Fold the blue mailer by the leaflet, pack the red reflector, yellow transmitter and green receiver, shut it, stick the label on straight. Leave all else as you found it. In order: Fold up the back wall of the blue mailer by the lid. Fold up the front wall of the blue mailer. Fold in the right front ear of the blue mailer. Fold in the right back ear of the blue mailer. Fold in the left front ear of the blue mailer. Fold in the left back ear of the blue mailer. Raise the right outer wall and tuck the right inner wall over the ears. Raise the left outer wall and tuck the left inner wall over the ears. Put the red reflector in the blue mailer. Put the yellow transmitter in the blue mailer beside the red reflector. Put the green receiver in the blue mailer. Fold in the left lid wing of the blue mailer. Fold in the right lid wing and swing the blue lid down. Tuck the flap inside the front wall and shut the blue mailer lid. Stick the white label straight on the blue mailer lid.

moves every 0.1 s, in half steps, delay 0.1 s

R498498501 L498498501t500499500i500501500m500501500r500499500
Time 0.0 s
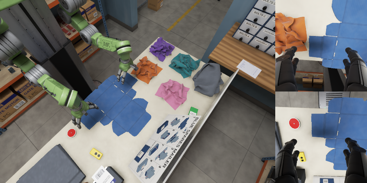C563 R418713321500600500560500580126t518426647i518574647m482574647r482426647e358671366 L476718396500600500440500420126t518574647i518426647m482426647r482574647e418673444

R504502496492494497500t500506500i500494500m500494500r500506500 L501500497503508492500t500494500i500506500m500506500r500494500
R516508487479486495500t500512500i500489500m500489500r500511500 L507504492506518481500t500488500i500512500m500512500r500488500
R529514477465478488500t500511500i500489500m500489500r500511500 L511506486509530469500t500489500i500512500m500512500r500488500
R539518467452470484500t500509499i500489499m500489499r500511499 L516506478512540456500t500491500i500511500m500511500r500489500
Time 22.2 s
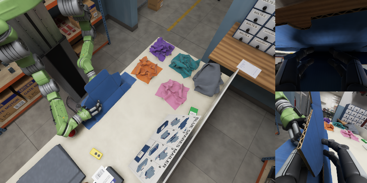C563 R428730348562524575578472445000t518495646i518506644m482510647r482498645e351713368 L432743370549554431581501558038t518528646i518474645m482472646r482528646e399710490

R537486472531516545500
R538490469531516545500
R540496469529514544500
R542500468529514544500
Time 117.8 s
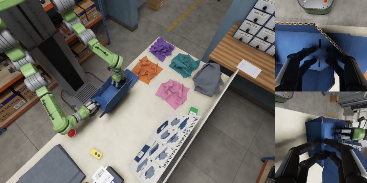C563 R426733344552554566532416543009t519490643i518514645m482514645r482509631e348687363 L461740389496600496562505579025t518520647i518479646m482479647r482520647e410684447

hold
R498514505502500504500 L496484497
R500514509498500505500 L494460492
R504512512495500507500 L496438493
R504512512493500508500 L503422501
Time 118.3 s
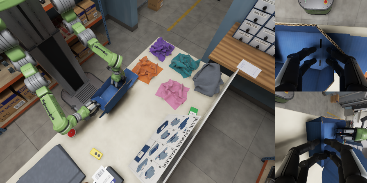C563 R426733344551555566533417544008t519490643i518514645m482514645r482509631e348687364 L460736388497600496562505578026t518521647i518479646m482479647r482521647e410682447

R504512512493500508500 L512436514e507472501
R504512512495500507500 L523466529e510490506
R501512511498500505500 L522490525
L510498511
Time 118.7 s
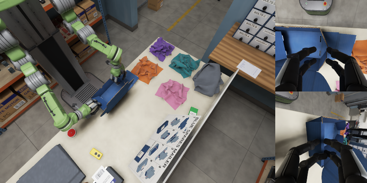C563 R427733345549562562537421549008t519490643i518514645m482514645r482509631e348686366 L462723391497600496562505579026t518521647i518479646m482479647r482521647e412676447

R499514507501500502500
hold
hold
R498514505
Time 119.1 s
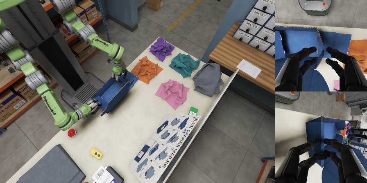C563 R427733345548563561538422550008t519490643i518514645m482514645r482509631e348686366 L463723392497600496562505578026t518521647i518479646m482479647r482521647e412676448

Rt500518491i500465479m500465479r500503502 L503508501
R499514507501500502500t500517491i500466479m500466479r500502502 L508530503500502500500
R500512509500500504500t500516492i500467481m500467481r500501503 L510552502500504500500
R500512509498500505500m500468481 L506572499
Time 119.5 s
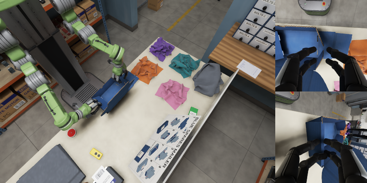C563 R427733345548563561538422550008t519490643i518514645m482514645r482509632e348686366 L464725392496600496562505578026t518521647i518479646m482479647r482521647e413678447

Ri500468482r500500503 L497572495
R499512507t500515493 L485546483
R499514507501500502500m500469482 L478518478
Ri500469482 L486504485
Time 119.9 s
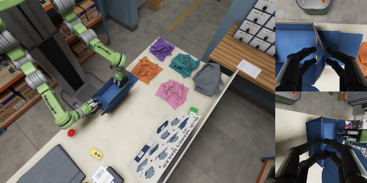C563 R427733346547565560540424551008t519489643i518514645m482513645r482508632e348686367 L463739390496600496563505577026t518521647i518479646m482479647r482521647e412684447

hold
hold
Lt500496500i500503500m500503500r500497500
Lt500486499i500512497m500513496r500488497
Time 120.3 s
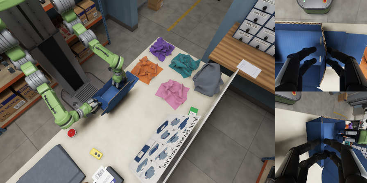C563 R427733346547565560540424552008t519490643i518514645m482513645r482508632e348686367 L462740388497600496563505577026t518521647i518479646m482479647r482521647e411685446

Lt500486499
Lt500487498i500512496m500512496r500488496
Li500510497m500510497r500489497
Li500510497m500509497r500490497
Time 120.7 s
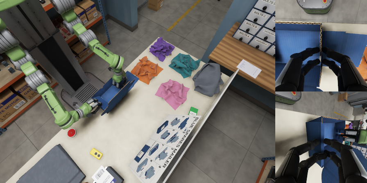C563 R427733346547565560540424552008t519489643i518514645m482513645r482508632e348686367 L462740388497600496563505577001t518508646i518490644m482491643r482510644e411685446

Lt500494497i500511496m500510496r500490496
Lt500491496m500511495r500489495
Lt500489495i500509496m500512494
Lt500487494
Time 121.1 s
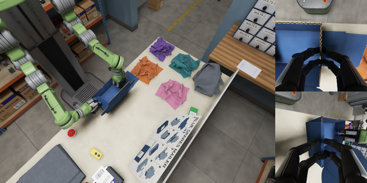C563 R427733346547565560540424552008t519490643i518514645m482513645r482508632e348686367 L462740388497600496563505577000t518507646i518493644m482494643r482508644e411685446

Lt500486494
Lt501486493m500512493
hold
hold
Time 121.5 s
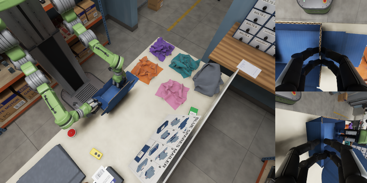C563 R427733346547565560540424552008t519489643i518514645m482513645r482508632e348686367 L462740388497600496563505577000t518504646i518491644m482494643r482508644e411685446

L501506502
L499514503
L499522503500502500500
L497532504
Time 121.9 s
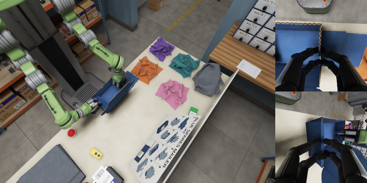C563 R427733346547565560540424552008t519489643i518514645m482513645r482508632e348686367 L462740388497600496563505577000t519504645i518490644m482494642r482508643e411685446

L498536505
L496532506
L496524506
hold
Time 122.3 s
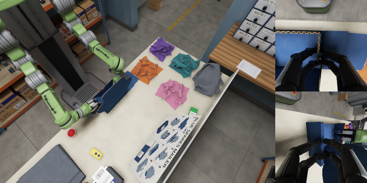C563 R427733346547565560540424552008t519490643i518514645m482513645r482508632e348686367 L462744388497600496564505577000t519502644i518488645m482494642r482508643e411687447

hold
R498508505t500508497i500483493m500484493r500500502 L499514503502500504500
R496502502501500502500t500499500i500499500m500499500r500501500 L499514503505500506500
R495500498i500501500m500501500r500499500 L500512504505500506500
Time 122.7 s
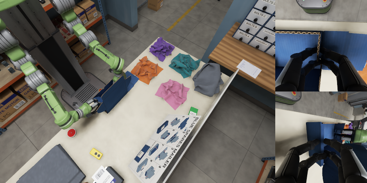C563 R427733346546565560540424552008t519489643i518513645m482514646r482508632e348686367 L462744388496600496564506577000t519501644i518488645m482495642r482508643e411687446

R491496496502500499500t500498500i500502500m500501500 L497512504504500504500
R482492491504502496500t500498500i500502499m500501499r500497501
R472492489510506493500t500497500i500503499m500503499r500495502
R467498488510504493500t500496501i500505501m500505500r500491505
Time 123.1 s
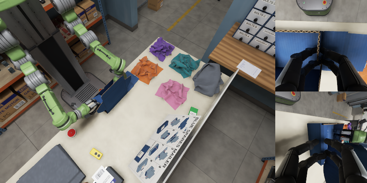C563 R424732344548563561539422549013t519487643i518516645m482516646r482506632e347686367 L462744388494600498564505577000t519501644i518488645m482494642r482508643e413685445

R464508491506502495500t500494502i500505501m500506500r500483509
R468510494504500496500t500494503i500504501m500505501r500480511 L498510505
R473510496504500498500t500495503i500503501r500482509
R485504496502500499500t500496501r500487505
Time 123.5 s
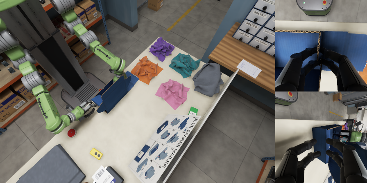C563 R417733342552558563537418545025t519480645i518521646m482522646r482488642e343687367 L462744388494600498564505577000t519502644i518488645m482494642r482508643e413685445

hold
Rt500499500i500501500r500495501
Rr500497501
hold
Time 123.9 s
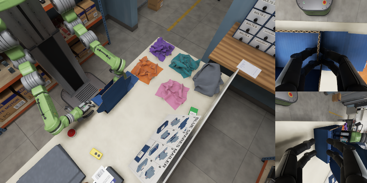C563 R416733342552557563537418544029t519478646i518523647m482522647r482479646e342687366 L462744388494600498564505577000t519501644i518488645m482494642r482508643e413685445

L497510504
Rt500499500
hold
R501500502
R503504501503500496500
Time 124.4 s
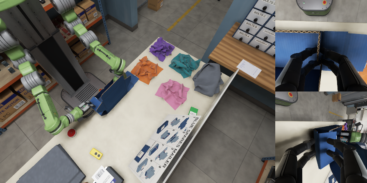C563 R416733342552557563537418544030t519477646i518523647m482522647r482477646e342687366 L462744388494600498564505577000t519501644i518488645m482494642r482508643e413685445

R504508500506500495500
R508506503506500495500
R510500511
R513490516
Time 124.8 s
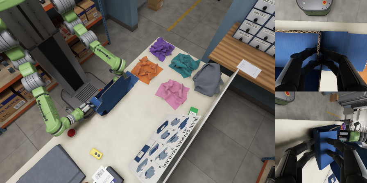C563 R417734342554553566534415541030t519477646i518523647m482522647r482477646e342688365 L462744388494600498564505577000t519501644i518488645m482495642r482508643e413685445

R514484520496500502500
R514484520496500504500
R515486521494500505500
R515488521490500507500
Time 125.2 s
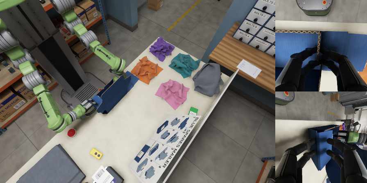C563 R420732346552556564536417543030t519477646i518523647m482522647r482477646e343687368 L462744388494600498564505577000t519501644i518488645m482495642r482508643e413685445

R516490523489500510500
R515494521484500513500
R514500520476498514500t500501500
R512504519463500521500
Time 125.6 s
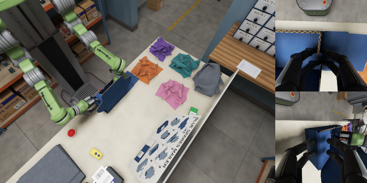C563 R423730350547567557542426552031t519476646i518523647m482522647r482476647e344686372 L462744388494600498564505577000t519502644i518488645m482495642r482508643e413685445

R509504518451502527500
R508508516445504528500r500502500
R507516514445504528500 L498508505
R506522513443506529500t499501500
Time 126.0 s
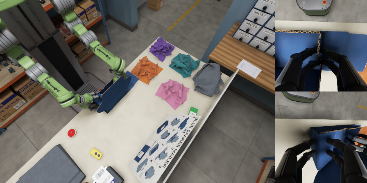C563 R425733352533591527555458573031t519477646i518523647m482523647r482476647e344687381 L462744388494600498564505577000t519502644i518488645m482494642r482508643e413685445

R505528511443508529500 L497508504
R504538509446510527500
R504546507454510523500i500499500
R503536505470506515500t501500500 L497506504
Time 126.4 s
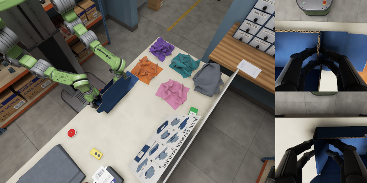C563 R426740353513598487564502577030t518477646i518524647m482523647r482477647e346690389 L462744388494600498564505577000t519502644i518488645m482494642r482508643e413685445

R501516502487502506500
hold
hold
hold
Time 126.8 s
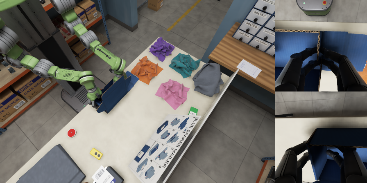C563 R426743353508597478565512575030t519477646i518524647m482523647r482477647e348692391 L462744388494600498564505577000t519502644i518488645m482494642r482508643e413685445

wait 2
R497500499i500498499
hold
R497500499
Ri500498500r500499500
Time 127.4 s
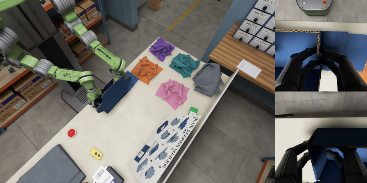C563 R426743353508597478565512575030t519477646i518523646m482523647r482478647e348692391 L462744388494600498564505577000t519502644i518488645m482494642r482508643e413685445

hold
R498498501498500501500t500504500i500500501m500496500r500504500
Rt500505500m500495500r500505500
R497500499496502502500m500495500r500505500
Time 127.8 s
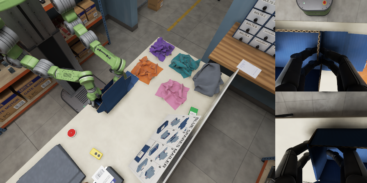C563 R425743353508597477565513575029t519479646i518524647m482521647r482479647e348692392 L462744388494600498564505577000t519502644i518488645m482494642r482508643e413685445

R496500497t500501499i500496498m500498499r500503499
R496500497t500512496i500480493m500482493r500518493
R496500496t500522490i500466484m500468484r500531484
Rt500526486i500463479m500463478r500537478
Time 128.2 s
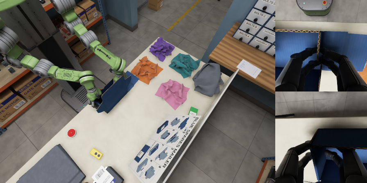C563 R425743352507597476565514574012t519486645i518514644m482513644r482486645e348692392 L462744388494600498564505577000t519502644i518488645m482494642r482508643e413685445

R497498499t500519489i500476487m500473484r500530482
R495498498
R495498498
R496498497
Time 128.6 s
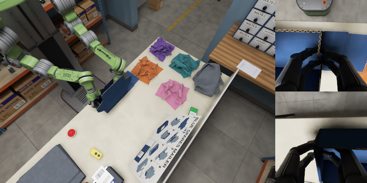C563 R424743351507597476565514574003t519490643i518509642m482509643r482490643e347692392 L462744388494600498564505577000t519502644i518488645m482494642r482508643e413685445

hold
R496500497
hold
hold
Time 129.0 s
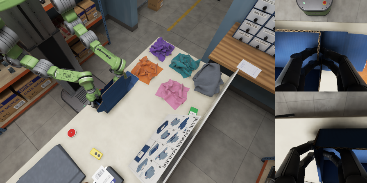C563 R424743351507597476565514574003t519490643i518509642m482509643r482490643e347692391 L462744388494600498564505577000t519502644i518488645m482494642r482508643e413685445

R497502499 Lt500503501i500512495m500510495r500490496
R497504499 Lt500501500i500506498m500505498r500495498
R497506499 Lt500499500i500499500m500500501r500500501
R498506501 L497504504t500498499m500499500r500501500
